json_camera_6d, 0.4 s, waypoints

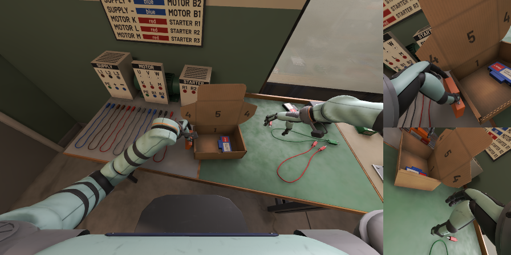R 368 4 564, 0 60 80, -72 -56 42, 66, tips 13 0 104, 18 79 106, 3 78 105. L -6 29 559, 37 55 75, 2 80 -60, 26, tips 13 -12 104, 13 -64 105, 5 -38 53. Base. Head 0 50. Camera 1435, 0 -59 -80
{"right": {"position": [0.368, 0.004, 0.564], "rotation": [-0.698, 0.577, -0.424, -0.716, -0.560, 0.417], "gripper": 0.066, "thumb": [0.013, 0.000, 0.104], "index": [0.018, 0.079, 0.106], "middle": [0.003, 0.078, 0.105]}, "left": {"position": [-0.006, 0.029, 0.559], "rotation": [0.930, -0.237, -0.282, 0.024, 0.803, -0.595], "gripper": 0.026, "thumb": [0.013, -0.012, 0.104], "index": [0.013, -0.064, 0.105], "middle": [0.005, -0.038, 0.053]}, "base": [0.000, 0.000, 0.000], "head": [0.001, 0.874]}

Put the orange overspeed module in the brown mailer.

{"right": {"position": [0.368, 0.004, 0.564], "rotation": [-0.698, 0.577, -0.423, -0.716, -0.560, 0.417], "gripper": 0.066, "thumb": [0.013, 0.000, 0.104], "index": [0.018, 0.079, 0.106], "middle": [0.003, 0.079, 0.105]}, "left": {"position": [0.031, 0.018, 0.546], "rotation": [0.999, -0.047, -0.022, 0.025, 0.803, -0.595], "gripper": 0.011, "thumb": [0.014, -0.032, 0.100], "index": [0.015, -0.045, 0.101], "middle": [0.005, -0.038, 0.052]}, "base": [0.000, 0.000, 0.000], "head": [0.001, 0.874]}
